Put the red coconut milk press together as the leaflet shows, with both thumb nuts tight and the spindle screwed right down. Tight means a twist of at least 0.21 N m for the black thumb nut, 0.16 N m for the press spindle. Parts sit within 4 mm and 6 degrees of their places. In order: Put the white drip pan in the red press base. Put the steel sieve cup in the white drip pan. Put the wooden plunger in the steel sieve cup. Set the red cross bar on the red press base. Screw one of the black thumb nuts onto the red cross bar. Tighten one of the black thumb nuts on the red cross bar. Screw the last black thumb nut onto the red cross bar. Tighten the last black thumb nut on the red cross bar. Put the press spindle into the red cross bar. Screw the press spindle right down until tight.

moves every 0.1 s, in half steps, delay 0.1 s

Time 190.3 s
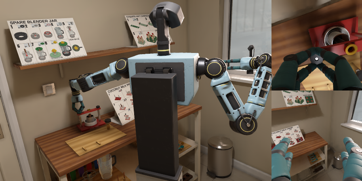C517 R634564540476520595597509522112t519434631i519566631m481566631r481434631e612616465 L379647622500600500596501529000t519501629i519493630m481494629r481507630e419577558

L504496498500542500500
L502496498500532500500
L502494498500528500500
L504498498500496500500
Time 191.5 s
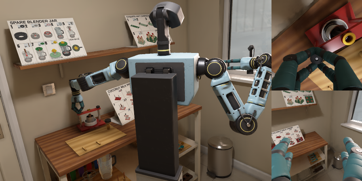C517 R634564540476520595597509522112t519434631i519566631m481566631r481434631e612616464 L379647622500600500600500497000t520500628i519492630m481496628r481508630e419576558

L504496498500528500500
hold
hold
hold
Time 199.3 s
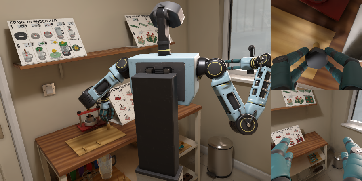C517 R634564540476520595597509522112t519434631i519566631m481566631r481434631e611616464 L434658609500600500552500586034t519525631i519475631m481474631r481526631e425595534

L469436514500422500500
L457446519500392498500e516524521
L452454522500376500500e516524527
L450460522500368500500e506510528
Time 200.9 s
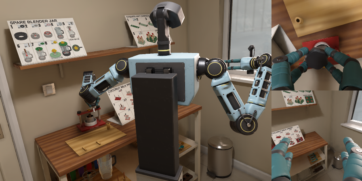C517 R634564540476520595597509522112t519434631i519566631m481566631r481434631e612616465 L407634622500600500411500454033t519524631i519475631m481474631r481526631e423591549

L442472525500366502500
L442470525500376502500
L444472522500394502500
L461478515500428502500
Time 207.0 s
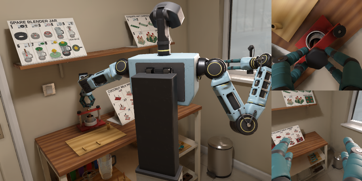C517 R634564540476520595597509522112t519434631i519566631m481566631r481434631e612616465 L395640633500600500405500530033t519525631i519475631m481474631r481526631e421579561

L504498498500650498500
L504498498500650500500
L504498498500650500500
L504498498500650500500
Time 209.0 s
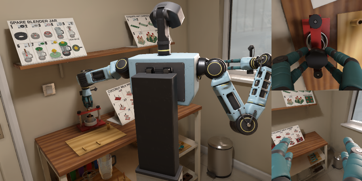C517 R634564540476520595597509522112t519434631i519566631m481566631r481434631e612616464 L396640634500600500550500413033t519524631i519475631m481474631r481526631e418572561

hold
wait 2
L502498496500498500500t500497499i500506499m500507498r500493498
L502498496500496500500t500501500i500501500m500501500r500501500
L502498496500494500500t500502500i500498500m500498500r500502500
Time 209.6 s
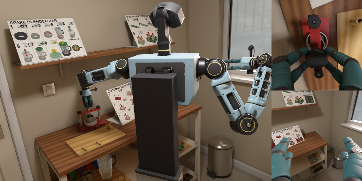C517 R634564540476520595597509522112t519434631i519566631m481566631r481434631e612616464 L396640634500600500548500412034t519524631i519475631m481474631r481526631e418572561

L500498498500492500500t500504500i500496500m500496500r500504500
L500500498500492500500t500508500i500493500m500494500r500507500
L500498498500484500500i500493500m500494500
L502498498500446500500t499504500i500497500m500497500r500503500
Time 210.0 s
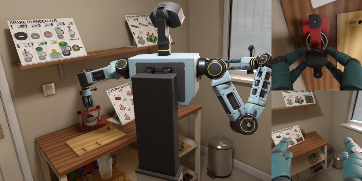C517 R634564540476520595597509522112t519434631i519566631m481566631r481434631e612616464 L395640633500600500551500414042t519529631i519471631m481470631r481529631e418572562

L502498498500402500500
L502498498500366502500m500501500
L502498498500350502500
L502498498500344502500
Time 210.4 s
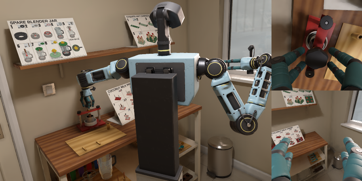C517 R634564540476520595597509522112t519434631i519566631m481566631r481434631e612616464 L395640633500600500588500452049t518533631i519467631m481467631r481532631e418572562

L502498498502342500500e502516498
L502500498502342500500
L502500498502342500500
L502498498500342500500
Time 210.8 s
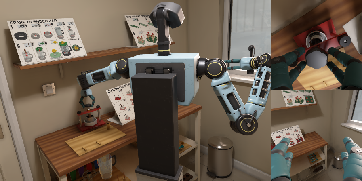C517 R634564540476520595597509522112t519434631i519566631m481566631r481434631e612616465 L396640633500600500596500526049t518533631i519467631m481467631r481532631e419574561

L500498498500342500500
L500498498500342500500
L500500498498342500500
L502498498500342500500
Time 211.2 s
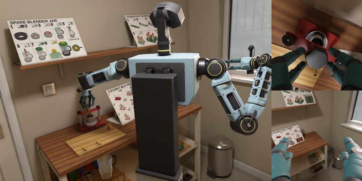C517 R634564540476520595597509522112t519434631i519566631m481566631r481434631e612616465 L395640633500600500541500591049t518533631i519467631m481467631r481532631e419575561

L502498498498342500500
L502498498500342500500e506518502
L502498498500342500500
L502500498500342500500
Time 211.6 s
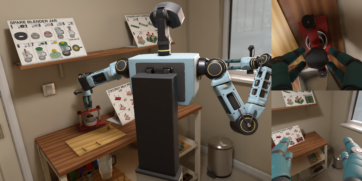C517 R634564540476520595597509522112t519434631i519566631m481566631r481434631e612616465 L395640633500600500456500590049t518533631i519467631m481467631r481532631e420577561

L502500498500342500500
L502498498500342500500
L502498498500342500500
L502498498500342500500
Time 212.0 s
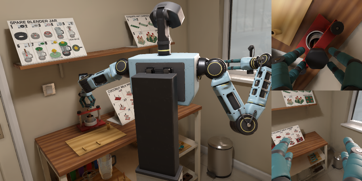C517 R634564540476520595597509522112t519434631i519566631m481566631r481434631e612616465 L395640633500600500403500523049t518533631i519467631m481467631r481532631e421580561

L500498498500342500500e510522505
L502498498500342500500
L502500498500342498500
L502500498500342500500
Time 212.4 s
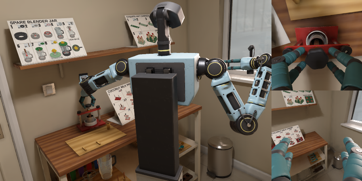C517 R634564540476520595597509522112t519434631i519566631m481566631r481434631e612616464 L395640633500600500420500440049t518533631i519467631m481467631r481532631e422583562

L502500496500350500500
L500498498500390500500
hold
hold
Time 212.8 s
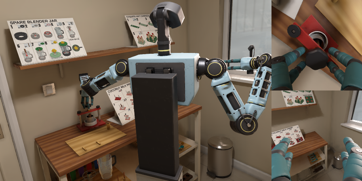C517 R634564540476520595597509522112t519434631i519566631m481566631r481434631e612616465 L396640633500600500489500401049t518533631i519467631m481467631r481532631e424586562

L502498498
hold
hold
hold
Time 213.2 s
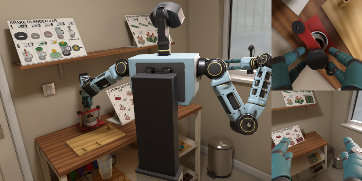C517 R634564540476520595597509522112t519434631i519566631m481566631r481434631e612616465 L396640633500600500500500400049t518533631i519467631m481467631r481532631e424586562

L500498498500502500500t500495500i500505500m500505500r500495500
L500498498500504500500
L502498498500506500500t500495500i500505500m500505500
L502498498500514500500t500495500i500505500m500506500r500495500
L502498498500554500500t500496500i500505500r500495500
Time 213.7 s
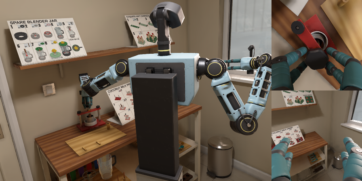C517 R634564540476520595597509522112t519434631i519566631m481566631r481434631e612616464 L396640633500600500498500400040t518528631i519472631m481472631r481528631e424586562

L502498496500600500500t500497499i500505499m500505499r500495499
L502498496500634500500t500495498i500509498m500510497r500491498
L502498498500650500500t500494498i500510497m500511497r500490497e494486494
L502498498500656500500t500494498i500511497m500512496r500489497
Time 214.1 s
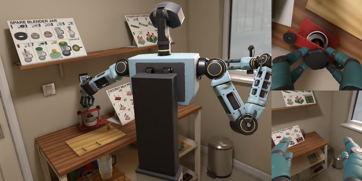C517 R634564540476520595597509522112t519434631i519566631m481566631r481434631e612616465 L395641633500600500448500415035t518525631i519474631m481474631r481526631e423584562

L502498498500658500500t500493499i500511497m500513497r500488497
L502498498500660500500
L502498498502660500500m500512497
L502498498502660500500t500493498
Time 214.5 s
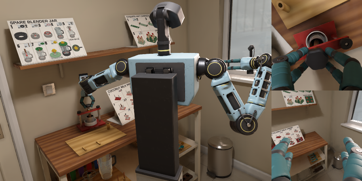C517 R634564540476520595597509522112t519434631i519566631m481566631r481434631e612616465 L395641633500600500401500486034t519525631i519475631m481474631r481526631e422581562

L502498498500658500500
L502498498500658500500
L502498498500658500500
L502498498500658500500
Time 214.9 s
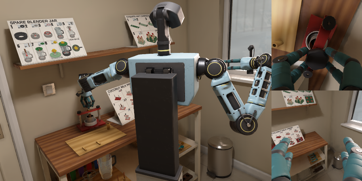C517 R634564540476520595597509522112t519434631i519566631m481566631r481434631e612616465 L395641633500600500426500568034t519525630i519475631m481474631r481526631e420578562

L504498498500658500500
L504498498500660500500
L504498498502660500500
L504498496502660500500
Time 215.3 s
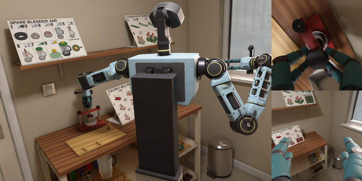C517 R634564540476520595597509522112t519434631i519566631m481566631r481434631e612616465 L395641633500600499506501600034t519525630i519475631m481474631r481526631e419576562

L504498496500658500500
L504498496500658500500
L504498496500658500500
L502498496500658500500
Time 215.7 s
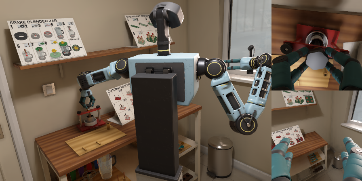C517 R634564540476520595597509522112t519434631i519566631m481566631r481434631e612616465 L395641634500600500581500559034t519525630i519475631m481474631r481526631e419574561

L502498496500660500500
L502498496500660500500
L502498496500660500500
L502498496500658500500
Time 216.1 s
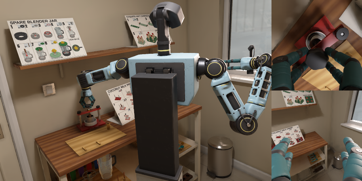C517 R634564540476520595597509522112t519434631i519566631m481566631r481434631e612616465 L395641634500600500597500475034t519525630i519475631m481474631r481526631e419573561

L502498496500650500500
L502498496500610500500
hold
hold
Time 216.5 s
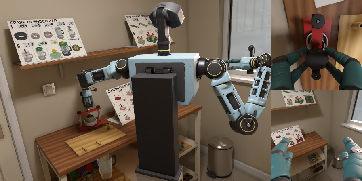C517 R634564540476520595597509522112t519434631i519566631m481566631r481434631e612616464 L396641634500600500553500415034t519525630i519475631m481474631r481526631e418572561

hold
L502496496500502500500
hold
hold
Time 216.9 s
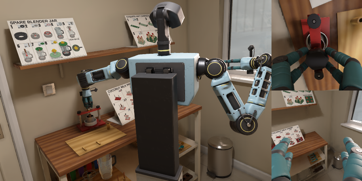C517 R634564540476520595597509522112t519434631i519566631m481566631r481434631e612616464 L396641634500600500548500412034t519525630i519475631m481474631r481526631e418572561

hold
L502496496500496500500t500497500i500506499m500506499r500494499
L502496496500494500500t500501500i500501500m500501500r500501500
L502496496500492500500t500502500i500498500m500498500r500502500
L502498496500492500500t500504500i500496500m500496500r500504500
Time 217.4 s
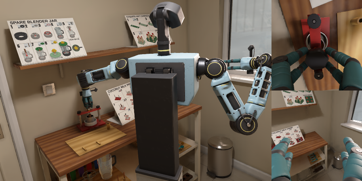C517 R634564540476520595597509522112t519434631i519566631m481566631r481434631e612616464 L396641633500600500549500413036t519526631i519474631m481473631r481526631e418572561

L502498498500492500500t500506500i500494500m500495500r500506500
L500498498500484500500i500494500m500495499
L500498498500446500500i500496500m500497500
L500498498500400500500i500499500m500499500
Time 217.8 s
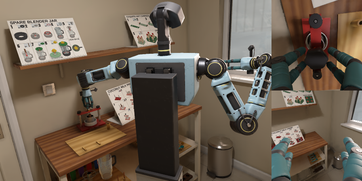C517 R634564540476520595597509522112t519434631i519566631m481566631r481434631e612616464 L396641633500600500555500416047t519531630i519468631m481468631r481531631e418572562

L502498498500366500500
L502498498500350500500e504514496
L502498498500344500500
L502498498500342502500
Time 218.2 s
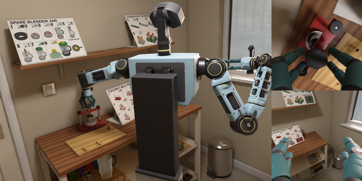C517 R634564540476520595597509522112t519434631i519566631m481566631r481434631e612616464 L395641633500600500596500472048t519532630i519468631m481467631r481532631e419572562

L502498498500342502500
L502498498500342502500
L502498498502342500500
L502498498500342500500
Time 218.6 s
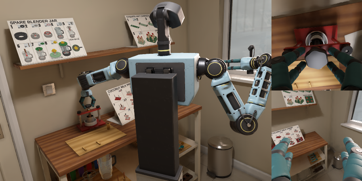C517 R634564540476520595597509522112t519434631i519566631m481566631r481434631e612616464 L396641633500600500583500556048t519532630i519468631m481467631r481532631e419574562

L502498498500342500500
L502498498500342500500
L500498498500342502500
L502500498500342500500
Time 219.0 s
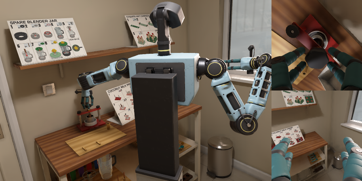C517 R634564540476520595597509522112t519434631i519566631m481566631r481434631e612616464 L396641633500600500509500600048t519532630i519468631m481467631r481532631e419576561

L502498498500342500500e506518502
L502498498500342500500
L502498498500342500500
L502500498500342500500
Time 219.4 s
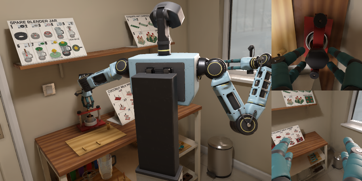C517 R634564540476520595597509522112t519434631i519566631m481566631r481434631e612616464 L396641633500600500429500570048t519532630i519468631m481467631r481532631e420578561

L500498498500342500500
L500498498500342500500
L500498498500342500500
L502498498500342500500
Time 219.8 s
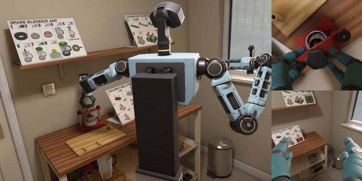C517 R634564540476520595597509522112t519434631i519566631m481566631r481434631e612616464 L395641633500600500400500490048t519532630i519468631m481467631r481532631e421580561

L502498498500342500500e512524503
L502498498500342500500
L502498498500342500500
L502500498500350500500
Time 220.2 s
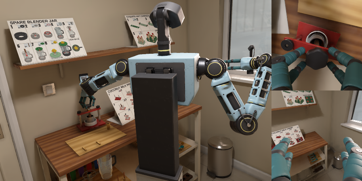C517 R634564540476520595597509522112t519434631i519566631m481566631r481434631e612616464 L396641633500600500454500411048t519532630i519468631m481467631r481532631e423584562

L502500498500390500500
hold
hold
hold
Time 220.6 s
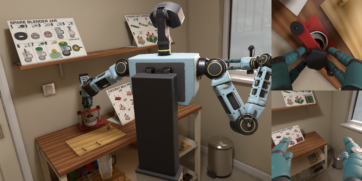C517 R634564540476520595597509522112t519434631i519566631m481566631r481434631e612616465 L396641633500600500500500400048t519532630i519468631m481467631r481532631e424586562

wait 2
Lt500496501i500505500m500505500r500495500
L500496498500504500500
L500496498502506500500t500496500i500505500m500505500
L500498498502516500500t500495500i500505500m500505500r500495500
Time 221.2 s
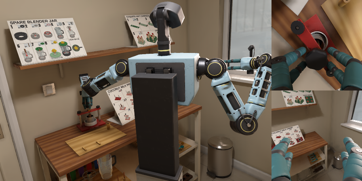C517 R634564540476520595597509522112t519434631i519566631m481566631r481434631e612616465 L396641633500600500500500400043t519529631i519470631m481470631r481530631e424586562

L502498498500554500500t500495500i500505500m500505500r500495500
L502498496500600500500t500498499i500504499m500504499r500497499
L502498498500634500500t500496499i500508498m500509498r500492498
L502498498500650500500t500493498i500512497m500513497r500488497
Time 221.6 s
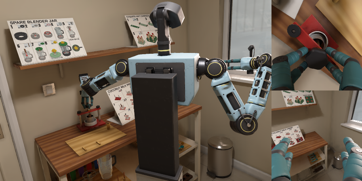C517 R634564540476520595597509522112t519434631i519566631m481566631r481434631e612616465 L395641633500600500475500403036t519526631i519474631m481473631r481527631e423585562

L502498498500656500500i500512497m500513497r500487497
L502498496500658500500e492484499
L502498496500660500500
L502498498500660500500
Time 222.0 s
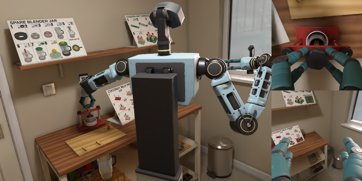C517 R634564540476520595597509522112t519434631i519566631m481566631r481434631e612616465 L396641633500600500411500454034t519525631i519475631m481475631r481526631e422581562

L502498498500660500500
L502498498500658500500
L502498498500658500500
L502498498500658500500
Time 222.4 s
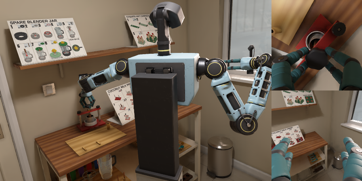C517 R634564540476520595597509522112t519434631i519566631m481566631r481434631e612616465 L395641633500600500408500540034t519525631i519475631m481475631r481526631e421579562

L502498498500660500500
L502498498502660500500
L502498498502660500500
L502498498500658500500
